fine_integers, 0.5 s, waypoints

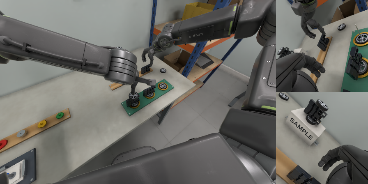R 582 -198 881, 0 -1 -100, 94 35 0, 47, tips 12 9 105, 20 69 105, 6 69 105, -8 34 55, -18 33 50. L 392 -72 905, -1 0 -100, -93 36 0, 57, tips 12 -4 105, 20 -74 105, 5 -74 106, -8 -34 54, -18 -33 49. Base. Camera 126 -20 1222, 59 -15 -80, -25 -97 0
58180,-19788,88108,17950,25767,-101,4720,1247,921,10455,1968,6908,10504,557,6895,10530,-798,3366,5536,-1825,3266,4970,39156,-7170,90517,17772,-25830,-26,5659,1224,-442,10488,2028,-7351,10538,543,-7370,10564,-799,-3429,5350,-1805,-3303,4860,0,0,0

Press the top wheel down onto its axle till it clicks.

58143,-19801,88132,17947,25765,-106,4739,1210,885,10432,1965,6912,10501,558,6899,10526,-798,3367,5547,-1805,3248,4893,39386,-7292,88507,17799,-25827,8,5669,1272,-507,10484,2026,-7323,10536,538,-7339,10564,-801,-3385,5551,-1790,-3301,4931,-3,-9,0
